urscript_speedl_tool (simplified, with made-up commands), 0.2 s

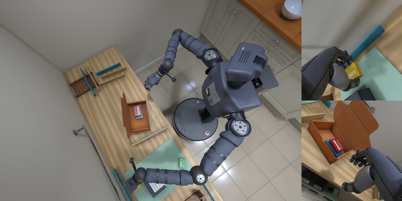R -35 1002 439, -16 99 -1, -80 -14 -58, 60, tips 15 9 125, 21 84 126, 4 84 126, -12 84 122, -28 87 110. L -164 1074 -215, 15 98 -15, 85 -5 53, 40, tips 15 -20 124, 21 -75 125, 4 -75 125, -13 -74 121, -28 -72 109. Base. Camera 1995, -5 95 31, 100 5 0

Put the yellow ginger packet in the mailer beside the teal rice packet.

right: speedl(in_tool([0.000, 0.000, 0.000, 0.00, 0.00, 0.00]), a=5)
right: rq_move(96)
right: set_thumb([0.000, 0.000, 0.000])
right: set_index([0.000, 0.000, 0.000])
right: set_middle([0.000, 0.000, 0.000])
right: set_ring([0.000, 0.000, 0.000])
right: set_little([0.000, 0.000, 0.000])
left: speedl(in_tool([0.095, 0.104, -0.088, 0.03, 0.00, 0.13]), a=5)
left: rq_move(186)
left: set_thumb([0.000, 0.000, 0.000])
left: set_index([0.000, 0.000, 0.000])
left: set_middle([0.000, 0.000, 0.000])
left: set_ring([0.000, 0.000, 0.000])
left: set_little([0.000, 0.000, 0.000])
set_base([0.000, 0.000, 0.00])
